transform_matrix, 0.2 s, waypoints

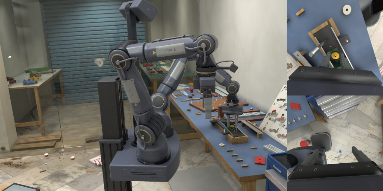R 289 -369 1213, 0 0 -100, 0 -100 0, 110. L 471 237 930, 0 0 -100, -95 33 0, 31. Base. Camera 228 -1295 1499, -16 96 -24, 99 15 -6
right matrix: 1.000 0.000 -0.002 0.289 0.000 -1.000 0.000 -0.369 -0.002 0.000 -1.000 1.213; gripper: 0.110
left matrix: -0.326 -0.946 0.001 0.471 -0.946 0.326 0.002 0.237 -0.003 0.000 -1.000 0.930; gripper: 0.031
base: 0.000 0.000 0.000

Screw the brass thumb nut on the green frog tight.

right matrix: 1.000 0.000 -0.002 0.289 0.000 -1.000 0.001 -0.369 -0.002 -0.001 -1.000 1.213
left matrix: 0.179 -0.984 0.004 0.471 -0.984 -0.179 0.000 0.236 0.001 -0.004 -1.000 0.930
